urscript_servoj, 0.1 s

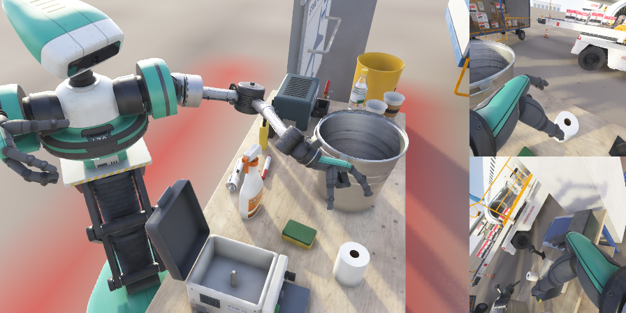R joints 65 50 -17 137 -111 81 -52, 393 -77 497, 29 93 -21, 91 -34 -24, 96, tips 15 -12 123, 21 106 124, 4 106 125, -13 107 122, -28 104 102. L joints 27 74 -17 98 -153 70 -61, 560 560 230, 71 0 -71, -5 -100 -6, 96, tips 15 12 123, 24 -106 124, 7 -106 126, -10 -40 66, -22 -39 60. Torso joints 341. Camera 1032 5 925, -70 32 -64, 42 91 0
servoj([1.1329, 0.8644, -0.2889, 2.3906, -1.9340, 1.4191, -0.9052]) # right
rq_move(0) # right
set_thumb([0.015, -0.012, 0.123]) # right
set_index([0.021, 0.106, 0.124]) # right
set_middle([0.004, 0.106, 0.125]) # right
set_ring([-0.013, 0.107, 0.122]) # right
set_little([-0.028, 0.104, 0.102]) # right
servoj([0.4730, 1.2965, -0.2919, 1.7176, -2.6718, 1.2219, -1.0660]) # left
rq_move(0) # left
set_thumb([0.015, 0.012, 0.123]) # left
set_index([0.024, -0.106, 0.124]) # left
set_middle([0.007, -0.106, 0.126]) # left
set_ring([-0.010, -0.040, 0.066]) # left
set_little([-0.022, -0.039, 0.060]) # left
set_torso([0.341])

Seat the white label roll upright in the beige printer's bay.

servoj([1.1345, 0.8636, -0.2892, 2.3895, -1.9334, 1.4196, -0.9054]) # right
servoj([0.5143, 1.1936, -0.3537, 1.5911, -2.6649, 1.0521, -1.2180]) # left
set_thumb([0.015, 0.013, 0.123]) # left
set_index([0.024, -0.105, 0.125]) # left
set_middle([0.006, -0.106, 0.126]) # left
set_little([-0.021, -0.040, 0.059]) # left
